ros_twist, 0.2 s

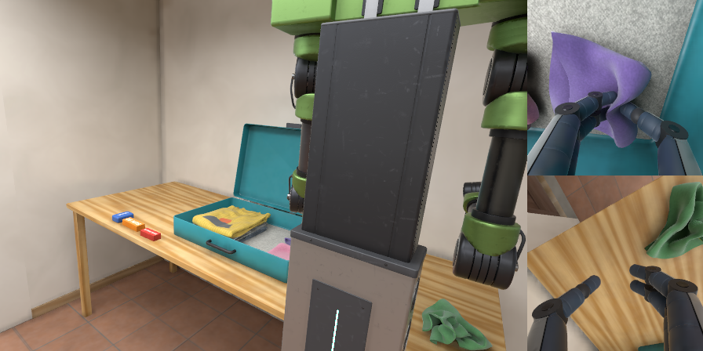R 471 -228 203, 9 0 -100, -94 34 -8, 38, tips 0 -28 146, 12 27 146, -12 27 146. L 513 400 49, -3 0 -100, 100 1 -3, 2, tips 0 13 142, 12 -5 144, -12 -7 145. Base. Camera -706 -159 636, 80 55 -23, 57 -82 6

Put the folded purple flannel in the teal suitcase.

right_twist: {linear: {x: 0.000, y: 0.000, z: 0.000}, angular: {x: 0.00, y: 0.00, z: 0.00}}
right_gripper: {position: 0.038}
right_thumb: {thumb_x: 0.000, thumb_y: 0.000, thumb_z: 0.000}
right_index: {index_x: 0.000, index_y: 0.000, index_z: 0.000}
right_middle: {middle_x: 0.000, middle_y: 0.000, middle_z: 0.000}
left_twist: {linear: {x: 0.005, y: 0.003, z: -0.002}, angular: {x: 0.00, y: -0.04, z: -0.01}}
left_gripper: {position: 0.000}
left_thumb: {thumb_x: 0.000, thumb_y: 0.005, thumb_z: 0.005}
left_index: {index_x: 0.000, index_y: 0.000, index_z: 0.000}
left_middle: {middle_x: 0.000, middle_y: 0.000, middle_z: 0.000}
cmd_vel: {linear: {x: 0.000, y: 0.000}, angular: {z: 0.00}}
